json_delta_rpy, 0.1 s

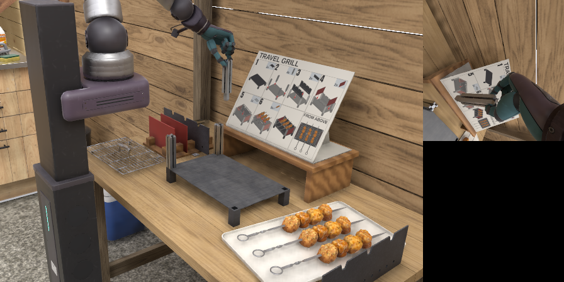R 500 2 376, 12 -56 -82, 98 20 1, 11, tips 16 26 124, 17 59 125, 7 45 63, -10 43 56, -22 42 51. Base. Camera -470 -1164 686, 57 73 -37, 79 -61 2

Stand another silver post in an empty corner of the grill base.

{"arm": {"position": {"x": -7.3, "y": -22.3, "z": 0.4}, "rotation": {"roll": 0.7, "pitch": 0.1, "yaw": -0.8}, "grip": 0.00}}
